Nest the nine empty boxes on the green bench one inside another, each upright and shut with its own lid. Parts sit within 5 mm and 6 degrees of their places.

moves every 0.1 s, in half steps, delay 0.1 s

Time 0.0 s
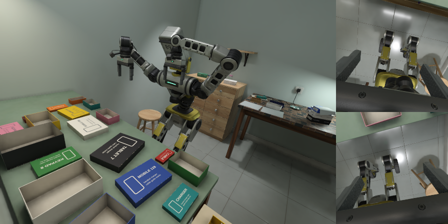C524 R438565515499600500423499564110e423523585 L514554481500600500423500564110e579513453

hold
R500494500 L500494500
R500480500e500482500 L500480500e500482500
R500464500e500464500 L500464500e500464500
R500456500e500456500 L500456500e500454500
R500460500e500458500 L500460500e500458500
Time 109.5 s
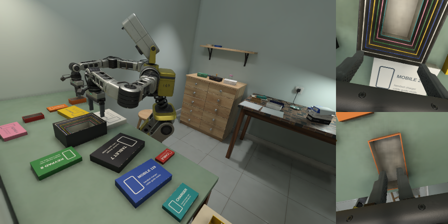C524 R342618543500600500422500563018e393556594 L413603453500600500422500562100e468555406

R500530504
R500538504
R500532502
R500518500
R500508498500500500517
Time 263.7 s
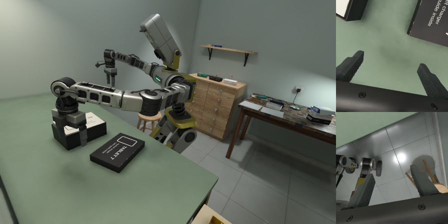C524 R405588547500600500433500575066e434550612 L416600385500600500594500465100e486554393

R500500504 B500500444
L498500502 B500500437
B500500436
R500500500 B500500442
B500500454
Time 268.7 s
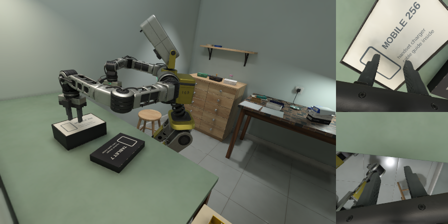C524 R420601499500600500404500528044e426550571 L397603429500600500598500479044e462557399

R503510441500482502500
R500506470
R499502490
R500500500498500500500
hold
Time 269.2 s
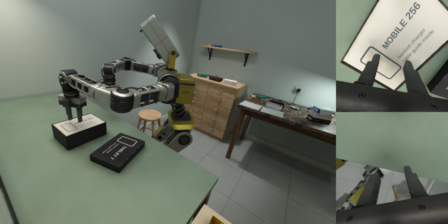C524 R420603491500600500402500520044e426550563 L397603429500600500598500479044e462557399

B500500501
B500500507
B500500519
L502500498 B500500534
R500500498 B500500547
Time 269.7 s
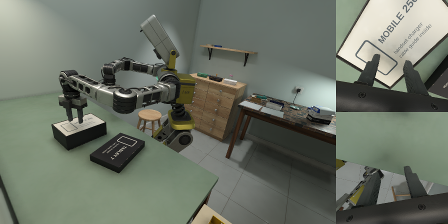C524 R422603486500600500401500515044e424550558 L402603422500600500599500484044e468557396

L502500498 B500500558
R502500498 B500500566
R502500498500498500500 L502500500500498500500 B500500572
L502500500 B500500575
B500500575
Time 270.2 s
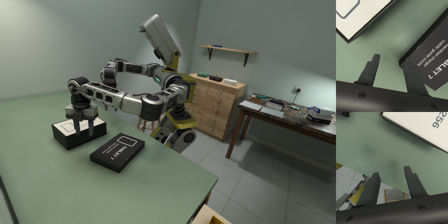C524 R431603462500600500401500489044e415551533 L428603396500600500600500510044e499557387

B500500572
B500500567
B500500560
B500500550
R498500502 L498500500 B500500537
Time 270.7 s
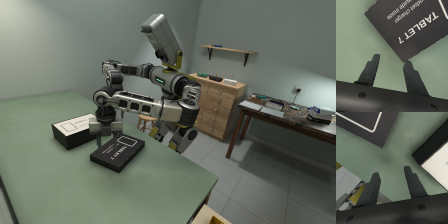C524 R445603443500600500406500466044e413551508 L458603378500600500594500533044e529557386

B500500523
B500500509
R498500502500502500500 L496500502
hold
R500500500
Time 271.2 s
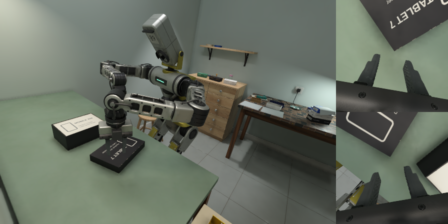C524 R448603441500600500407500463044e413551504 L462603376500600500593500537044e533557387

L502500498500502500500
hold
L500500500
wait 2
R503518494 L504518502
R509540487500498500500 L506540503500498500500
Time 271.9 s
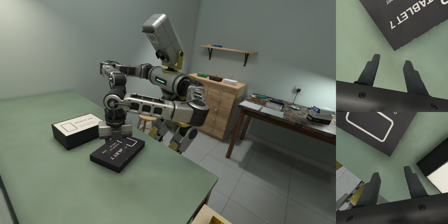C524 R448603441500600500407500463044e414551504 L463603376500600500593500536044e534558387

R510560483500496500500 L508562503500496500500
R510570483 L508570503500496500500
R507564489 L506564503
R502550496 L502550502
R500538500 L500536500
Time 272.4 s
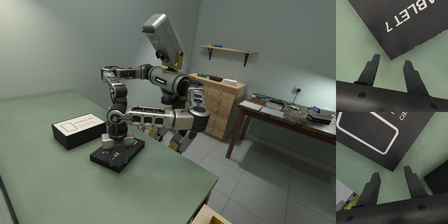C524 R450619437500600500408500462044e416560500 L464619377500600500592500538044e536565387

R500530500 L500528500
R500516500 L500516500
hold
R500500500
L500500500
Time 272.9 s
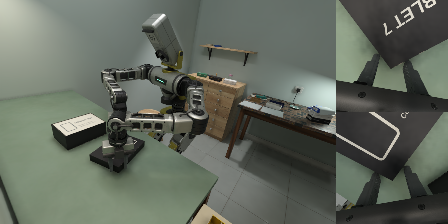C524 R450624437500600500408500462044e416562500 L464624377500600500592500538044e536566387

hold
R504500496 L496500504
R505500489 L495500509
R505500491 L495500509
R504500496 L497500506
R502494498 L498494504
R502484496 L498484504
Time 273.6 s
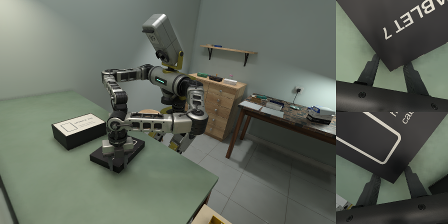C524 R451624436500600500408500462045e417562499 L464624378500600500592500538045e535566387

R502462496500498500497e502474496 L498462504502500500497
R502442498500498500509e498462500 L498442504502500500509e502472498
R502428498 L498430504
R500424496498500498500 L496426504
R489426495 L490428501
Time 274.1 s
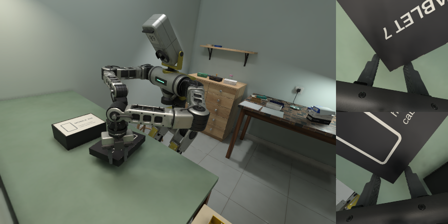C524 R451613436499600501408500461044e417556499 L464613378500600500592500538045e535561387

R477430493 L478430501
R459444491498498500500 L462444498500498502500
R440458487498496500500 L447458496500496502500
R428470484498494498490 L437470493502494500500
R423478483 L433476494
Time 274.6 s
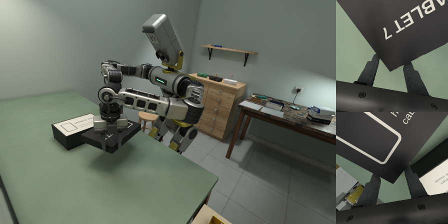C524 R441597434500600500409500459044e416549502 L455597377500600500591500541044e523555389

R423480481498496500503e498486504 L429480494500496502500
R427480482498494500500 L431482496500496502500
R434482486 L439482497500496502490
R446488488498498500500 L449486498
R469492490 L470492500502500502505
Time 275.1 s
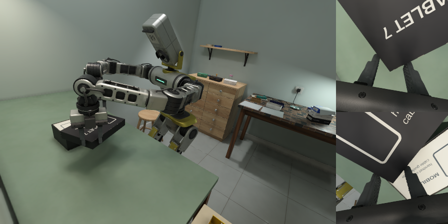C524 R422592431500600501411501455044e416547502 L439592374500600500589500545040e504551398

L487496506502500502505
hold
hold
R500498498498500500500
hold
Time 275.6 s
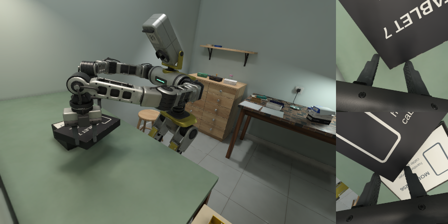C524 R419592430500600501411500455044e416547502 L436592374500600500589500545046e503550399

hold
B500500499
B500500490
B500500474
L496498504 B500500456
R498498500 L495498507 B500500443
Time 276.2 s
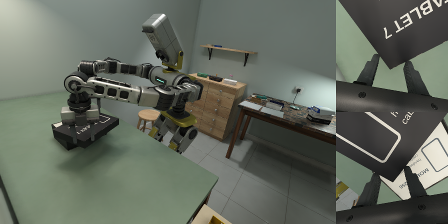C524 R415592435500600500409500459044e415547509 L430592378500600500591500541046e495550400

B500500437
L496498504500502500500 B500500437
L498498504 B500500444
B500500456
B500500474
